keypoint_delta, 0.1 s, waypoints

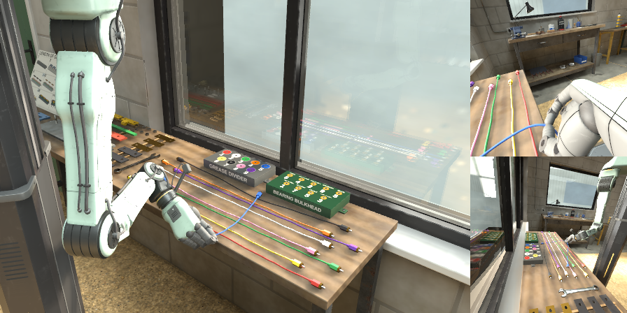R -62 738 975, 66 74 13, 19 0 -98, 0, tips 22 46 129, 26 62 131, 8 54 76, -14 52 67. Base. Camera 742, 0 44 90, 100 0 0

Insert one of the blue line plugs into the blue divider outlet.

R503500492493503510497503502t500495499i497509499m500498508r500497507 B500500500
